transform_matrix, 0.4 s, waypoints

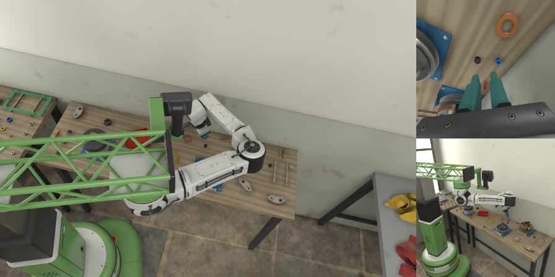R 598 399 89, 29 9 -95, -31 95 0, 20. Base. Camera 374 -378 1313, 16 52 -84, 98 -15 10
matrix: -0.906 -0.312 0.285 0.598 -0.299 0.950 0.090 0.399 -0.299 -0.004 -0.954 0.089; gripper: 0.020
base: 0.000 0.000 0.000

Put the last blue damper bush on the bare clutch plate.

matrix: -0.848 -0.421 0.322 0.601 -0.394 0.907 0.150 0.434 -0.355 0.000 -0.935 0.060
